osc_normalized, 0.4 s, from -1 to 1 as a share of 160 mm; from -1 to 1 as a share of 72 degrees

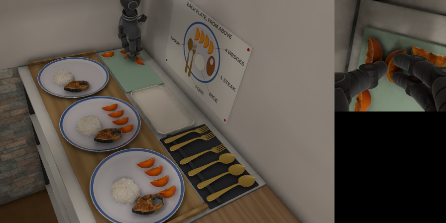R 973 -156 39, 21 13 -97, -27 -94 -18, 7, tips 0 -15 177, 15 14 178, -15 14 178. Base. Camera -2 -874 771, 67 34 -66, 54 -84 12

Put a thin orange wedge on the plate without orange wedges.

[-0.142, -0.031, -0.005, 0.000, 0.002, -0.164, 1.00, 0.000, 0.001, -0.009, 0.000, 0.005, -0.006, 0.000, 0.002, -0.005, 0.000, 0.000, 0.000]
